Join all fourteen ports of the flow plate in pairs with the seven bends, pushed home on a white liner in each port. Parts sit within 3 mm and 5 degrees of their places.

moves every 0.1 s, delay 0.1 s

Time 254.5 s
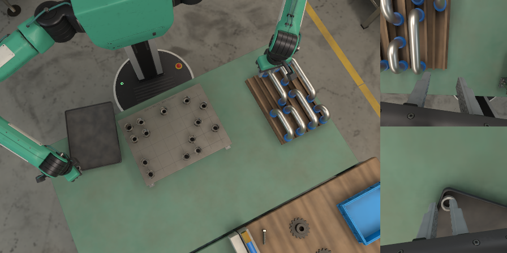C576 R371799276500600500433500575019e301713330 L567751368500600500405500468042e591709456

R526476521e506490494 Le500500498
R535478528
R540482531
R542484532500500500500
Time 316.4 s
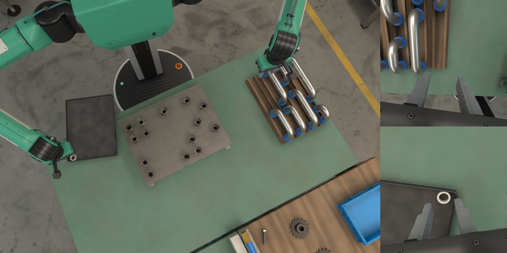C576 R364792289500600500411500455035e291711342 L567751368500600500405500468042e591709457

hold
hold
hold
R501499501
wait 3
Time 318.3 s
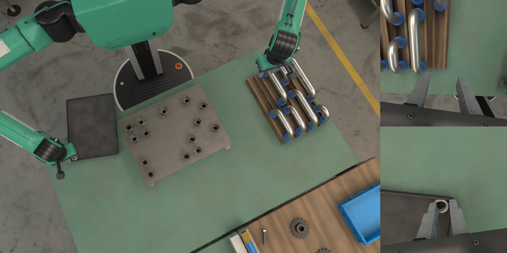C576 R364799289500600499410499455019e293712340 L567751368500600500405500468042e591709456

R500501503
R502493503
R510484507
R523477512
R534476518
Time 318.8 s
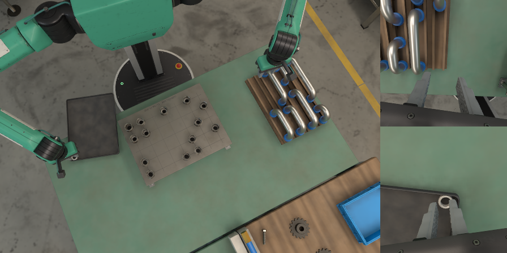C576 R368795291500600500411500455019e293712340 L567751368500600500405500468042e591709456

R542480521e518492478
R546483522e523490473
R546484523
R546484524500500500500
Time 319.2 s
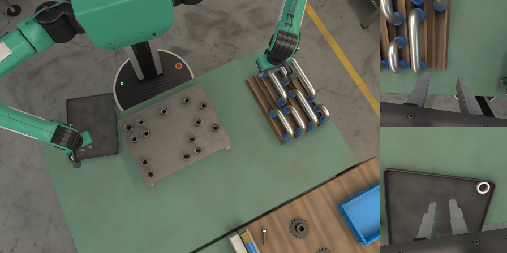C576 R386786300500600500411500455019e300708331 L567751368500600500405500468042e591709456

R547484524
R547483523e539489469
R547484523e542488470
R546487523e545491472
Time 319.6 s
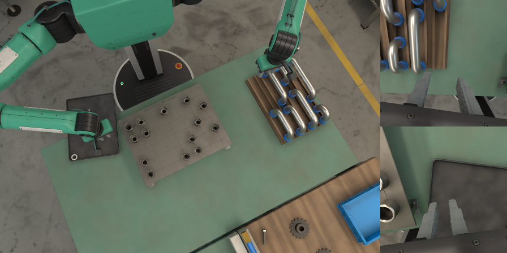C576 R407779310500600500411500455019e314704319 L567751368500600500405500468042e591709457

R545492523e548494474
R538497519
R526503513
R513504508
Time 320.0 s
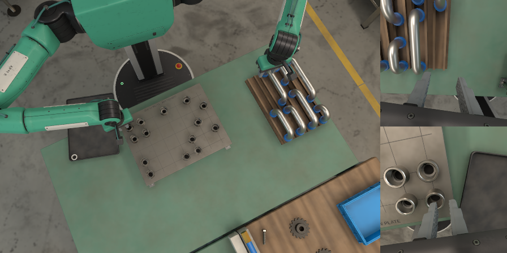C576 R425777319499600500411500455019e334701308 L567751368500600500405500468042e591709457

R504502504499500499500
hold
hold
hold
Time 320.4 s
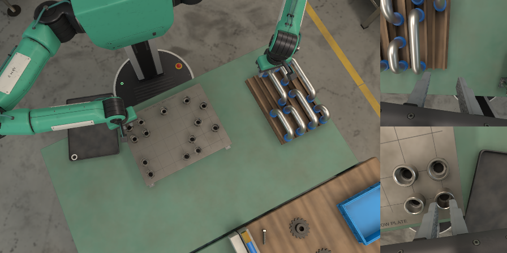C576 R428778321500600500411500455019e338702306 L567751368500600500405500468042e591709457

hold
R498499500
hold
R498499500
hold
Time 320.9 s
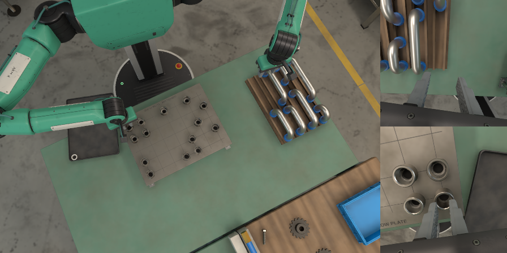C576 R427778321500600500411500455019e338702306 L567751368500600500405500468042e591709457

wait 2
R492500498500500500516
R484499494
R473499488
R463500484
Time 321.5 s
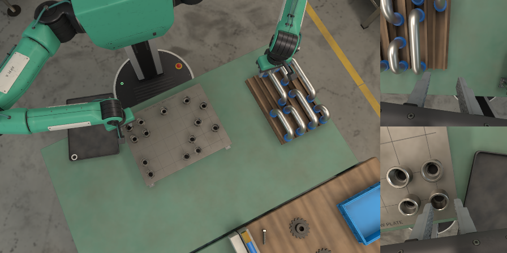C576 R424778319500600500411500455035e334702307 L567751368500600500405500468042e591709457

R457503481
R456507480e461504525
R456511480e463504526
R456512480
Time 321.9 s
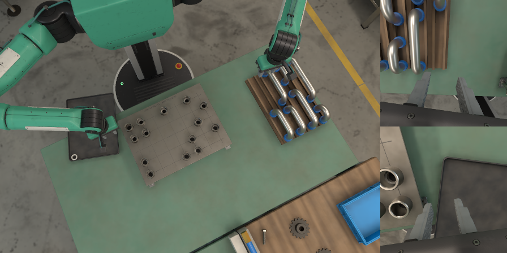C576 R407780310500600500411500455035e316704317 L567751368500600500405500468042e591709457

R456512481
R456512481
R456513480
R457512480
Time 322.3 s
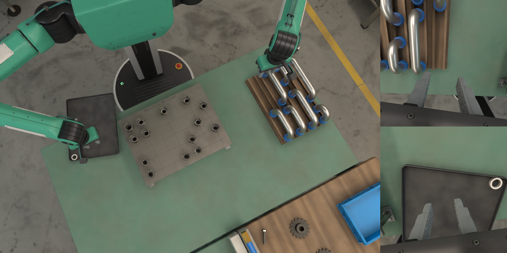C576 R388785301500600500411500455035e302708329 L567751368500600500405500468042e591709457

R459511481500500500500e484503520
R462511483
R471508488500500501500
R482505493
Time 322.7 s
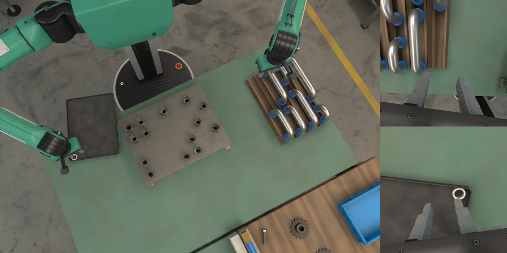C576 R370790292501600500411501455035e293710339 L567751368500600500405500468042e591709457

R492501496
hold
R500499501
hold
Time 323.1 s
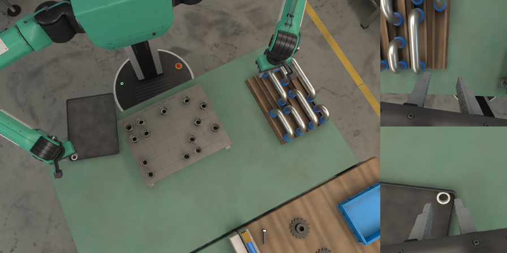C576 R365792290500600500411500455035e292711341 L567751368500600500405500468042e591709457

hold
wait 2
R501499502
hold
R500499501
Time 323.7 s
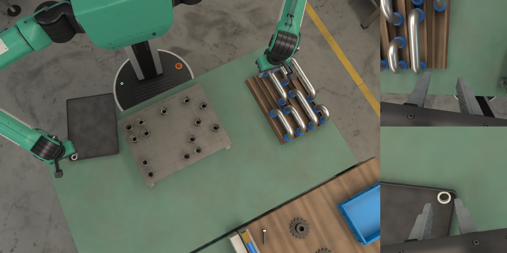C576 R366792290500600500411500455035e292711341 L567751368500600500405500468042e591709457

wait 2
R499508500
R498515500
R498515501
R499511501
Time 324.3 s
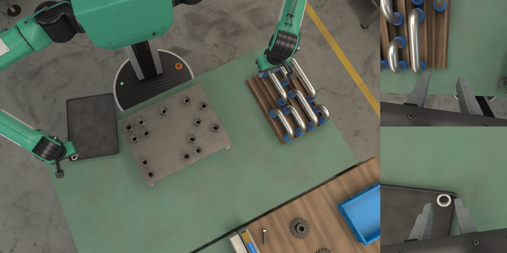C576 R365795290500600500411500455035e293711340 L567751368500600500405500468042e591709457

R500508501
R500507501
R500504501
R499505501500500499484
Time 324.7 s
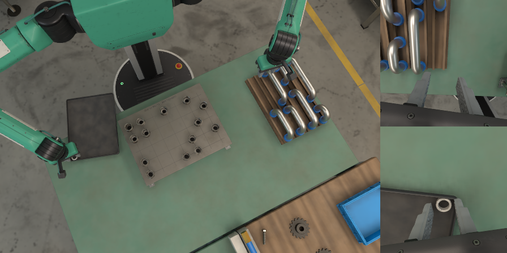C576 R365799290499600500411499455035e293712339 L567751368500600500405500468042e591709457

hold
hold
hold
R500503502
R501497502
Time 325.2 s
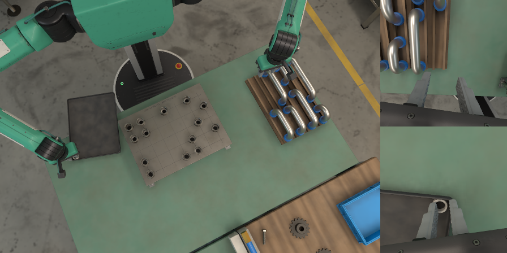C576 R365799290500600499411499455019e293712340 L567751368500600500405500468042e591709456

R504488504
R514478508
R526474514e509491489
R538477519e515490480 Le500501498
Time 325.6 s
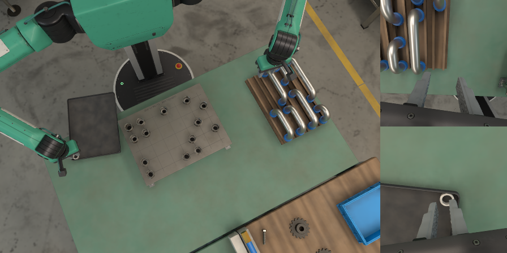C576 R370793292500600500411500455019e293712340 L567750368500600500405500468042e591709456

R544481522e521490475
R546483522
R546482522
R546483524
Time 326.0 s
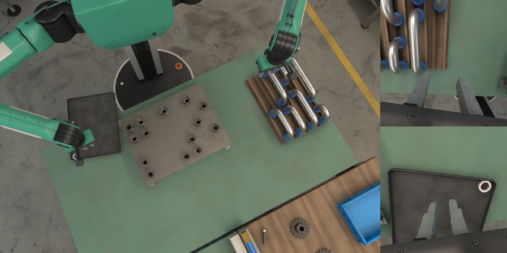C576 R389785301500600500411500455019e301707330 L567751368500600500405500468042e591709456

R546483524
R547484523500500500500e542489469
R547485523e546487470
R546490523e545490473
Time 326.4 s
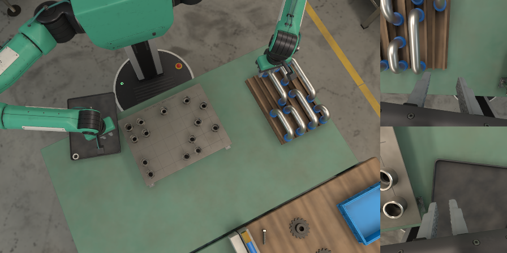C576 R410778312499600500411499455019e317703317 L567751368500600500405500468042e591709457

R543496522
R532503516
R519506510
R507505505
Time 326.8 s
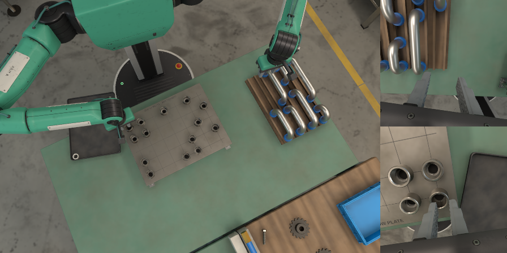C576 R426777320499600500411499455019e336701307 L567751368500600500405500468042e591710456

hold
hold
hold
hold
hold
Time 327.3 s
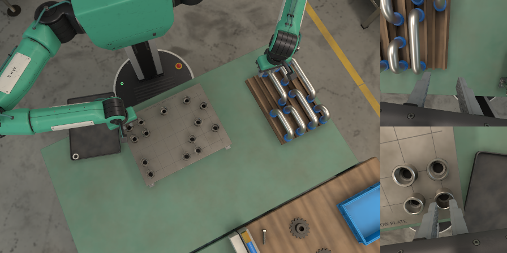C576 R427778321500600500411500455019e338702306 L567751368500600500405500468042e591710457

R498499500
hold
hold
hold
R491499497500500500516
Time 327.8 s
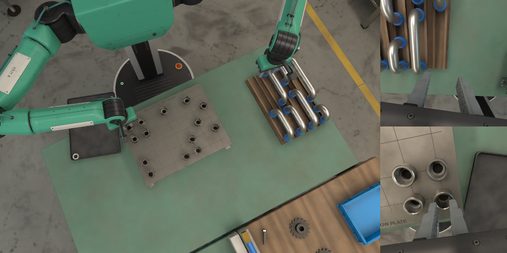C576 R427778320500600500411500455019e338702306 L567751368500600500405500468042e591710457

R481499492
R467500486
R456502481e455502523
R451506479e454504527
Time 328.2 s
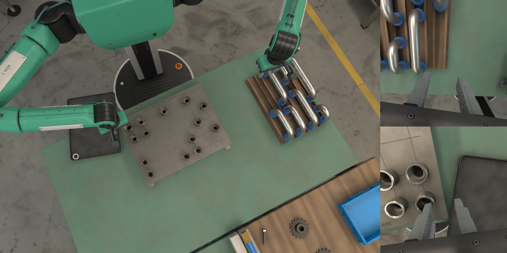C576 R417778315500600500411500455035e329703310 L567751368500600500405500468042e591710457

R451510478e458508528
R451513477e461510529
R451514477e465508529
R451514478
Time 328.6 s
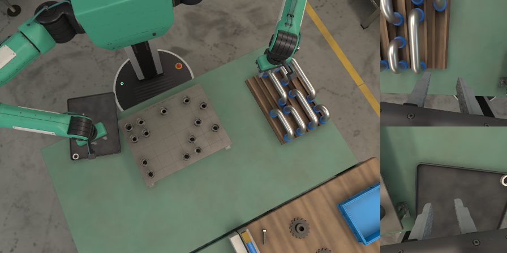C576 R396783305500600500411500455035e309706322 L567751368500600500405500468042e591710457

R451515478
R452515479
R456513480
R466509485
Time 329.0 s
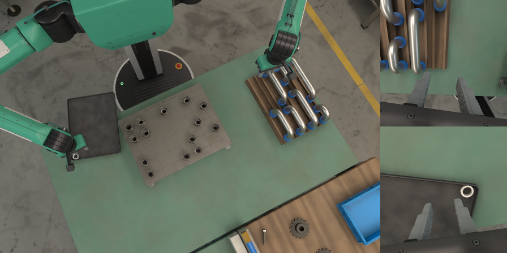C576 R375790295500600500411500455035e296709335 L567751368500600500405500468042e591709457

R478505491
R490502496500500500500
hold
R500499500
